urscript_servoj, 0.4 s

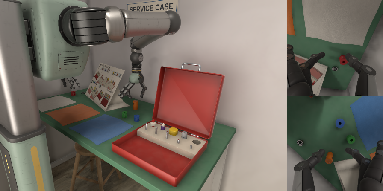R joints 98 19 -112 100 -70 3 17, 495 -68 133, 0 0 -100, -90 44 0, 55, tips 0 -37 145, 23 103 129, 0 35 147, -23 103 129. L joints 105 85 -124 99 -72 -2 20, 394 544 101, -1 0 -100, -10 99 0, 55, tips 0 37 145, 23 -102 129, 0 -35 146, -23 -102 129. Torso joints 773. Base. Camera -306 -745 481, 75 58 -31, 62 -79 2
servoj([1.7019, 0.3333, -1.9518, 1.7503, -1.2163, 0.0604, 0.2926]) # right
rq_move(144) # right
set_thumb([0.000, -0.037, 0.145]) # right
set_index([0.023, 0.103, 0.129]) # right
set_middle([0.000, 0.035, 0.147]) # right
set_ring([-0.023, 0.103, 0.129]) # right
servoj([1.8406, 1.4794, -2.1696, 1.7316, -1.2496, -0.0271, 0.3431]) # left
rq_move(144) # left
set_thumb([0.000, 0.037, 0.145]) # left
set_index([0.023, -0.102, 0.129]) # left
set_middle([0.000, -0.035, 0.146]) # left
set_ring([-0.023, -0.102, 0.129]) # left
set_torso([0.773])
set_base([0.000, 0.000, 0.0000])

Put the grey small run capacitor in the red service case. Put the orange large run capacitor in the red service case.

servoj([1.6653, 0.1870, -1.9605, 1.4894, -1.2034, 0.1153, 0.1959]) # right
rq_move(143) # right
set_index([0.023, 0.102, 0.129]) # right
set_middle([0.000, 0.036, 0.147]) # right
set_ring([-0.023, 0.102, 0.129]) # right
servoj([1.7741, 1.3818, -2.1779, 1.5028, -1.1723, 0.0596, 0.2247]) # left
set_middle([0.000, -0.036, 0.146]) # left
set_ring([-0.023, -0.102, 0.130]) # left
set_base([0.000, 0.000, 0.0003])
